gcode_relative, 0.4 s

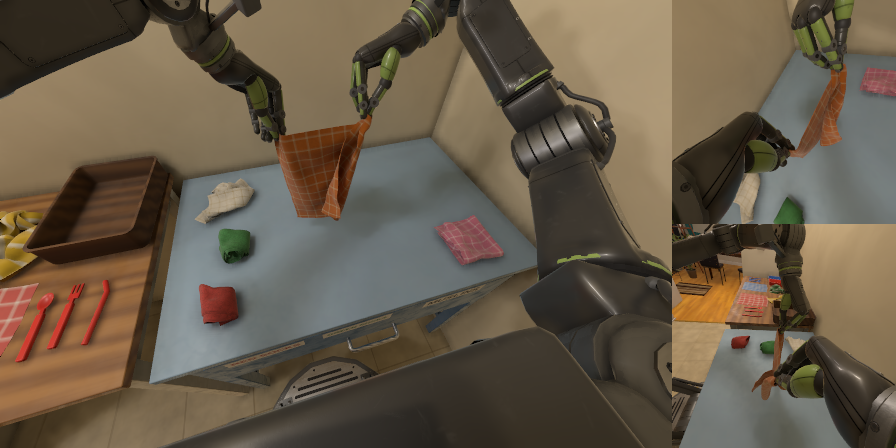R 495 -189 1162, -40 24 -89, 39 92 7, 0, tips 15 47 123, 22 53 126, 3 47 125, -13 47 122, -28 49 109. L 516 -14 1128, -32 -6 -95, -75 62 21, 0, tips 15 -53 122, 24 -55 127, 5 -40 121, -12 -47 122, -28 -49 110. Base. Head -15 52. Camera 97 -21 1374, 59 -16 -79, -26 -97 0

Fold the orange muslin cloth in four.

T1 G91 G1 X-0.3 Y0.4 Z-1.3
T2 G91 G1 X-0.8 Y0.0 Z1.9 A0.5 B0.0 C-2.8 S0.0
